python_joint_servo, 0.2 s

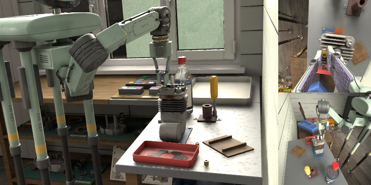R joints 34 117 -61 117 127 -100 154, 510 202 235, 0 0 -100, 87 50 0, 12. Torso joints 615. Base. Camera 1313 -813 536, -65 71 -26, 75 66 -8
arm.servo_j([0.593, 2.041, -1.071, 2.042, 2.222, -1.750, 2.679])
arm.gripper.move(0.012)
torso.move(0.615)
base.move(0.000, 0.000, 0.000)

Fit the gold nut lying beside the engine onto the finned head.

arm.servo_j([0.554, 1.981, -1.045, 2.045, 2.188, -1.802, 2.467])
arm.gripper.move(0.027)
